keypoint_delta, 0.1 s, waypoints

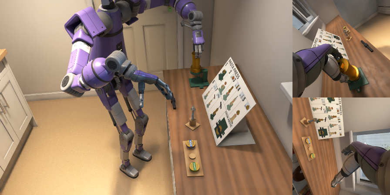R -24 643 806, 25 72 -65, 94 0 35, 96, tips 15 -12 123, 21 106 124, 4 106 125, -13 107 122. L 241 789 1433, 0 100 1, -9 -1 100, 63, tips 15 -8 125, 23 -85 125, 7 -85 126, -10 -40 66. Base. Camera 1014, -6 61 79, 100 9 0

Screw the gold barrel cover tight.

R500501500501498499500498500t500500500 L499500500460501491539500509t500500500m500500500r500499500
